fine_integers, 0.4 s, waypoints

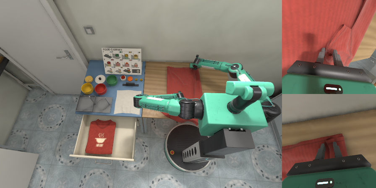R 759 18 208, 35 -10 -93, -2 -100 10, 28. L 293 140 211, 0 -43 -90, 0 -90 43, 28. Base. Camera -300 485 1625, 45 7 -89, 6 -100 -5
75902,1845,20848,29963,-4,5410,2806,29312,14011,21083,27005,5,-13,2769,0,0,0

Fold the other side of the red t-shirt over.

70217,-1512,25598,31223,8,3094,2806,32386,21576,25773,31442,1,43,2769,0,34,-2
